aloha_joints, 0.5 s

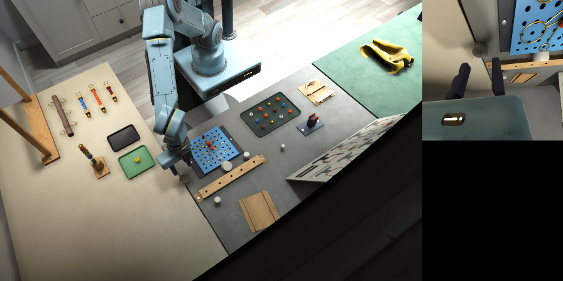R joints 55 38 23 91 -23 53 -51, 520 -355 71, 20 1 -98, -9 100 -1, 42. Torso joints 403. Camera 955 -460 900, -48 22 -85, 52 85 -7
[0.968, 0.659, 0.408, 1.581, -0.403, 0.920, -0.889, 0.58, 0.403]

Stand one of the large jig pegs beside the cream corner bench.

[1.160, 0.783, 0.652, 1.509, -0.426, 0.979, -1.380, 0.58, 0.403]
